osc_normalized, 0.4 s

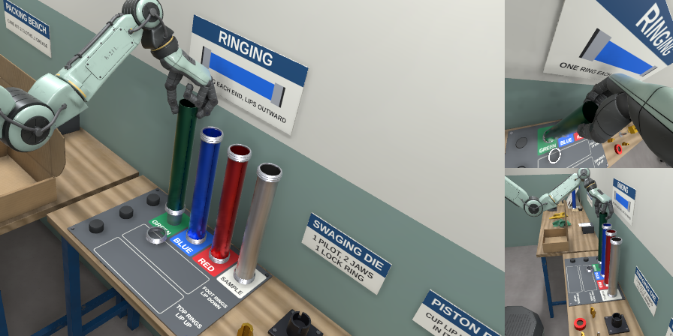R 763 114 382, -1 0 -100, 86 -51 0, 42, tips 20 26 148, 32 87 150, 8 87 150, -13 52 67. Camera 150 -728 918, 61 57 -55, 76 -63 18

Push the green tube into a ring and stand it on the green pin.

[0.008, 0.035, -0.200, 0.000, 0.000, 0.000, 0.53, -0.006, -0.007, 0.001, 0.000, 0.000, 0.000, 0.000, 0.000, 0.000, 0.000, 0.000, 0.000]
